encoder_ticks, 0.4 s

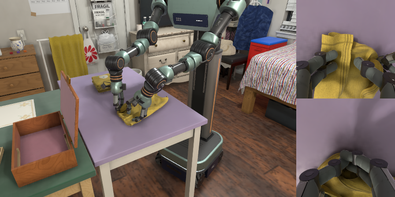R joints 46 -14 37 -6 -78 158, 644 -72 26, 9 8 -99, -84 -53 -12, 0, tips 0 -3 142, 12 -1 142, -12 7 145. L joints 39 -9 47 21 -72 98, 649 35 31, 19 -48 -86, 8 -86 50, 27, tips 0 23 146, 12 -21 147, -12 -22 147. Torso joints 745. Base. Camera 1228 676 563, -65 -60 -46, -67 74 -3
2574,1885,2472,1976,1160,3849,0,0,-3,142,12,-1,142,-12,7,145,2488,1942,2580,2290,1227,3168,27,0,23,146,12,-21,147,-12,-22,147,745,0,0,2048

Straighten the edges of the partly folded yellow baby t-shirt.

2565,1880,2498,1961,1152,3814,0,0,15,131,12,-10,136,-12,-11,136,2489,1942,2578,2290,1229,3167,28,0,23,146,12,-21,147,-12,-23,147,745,0,0,2048
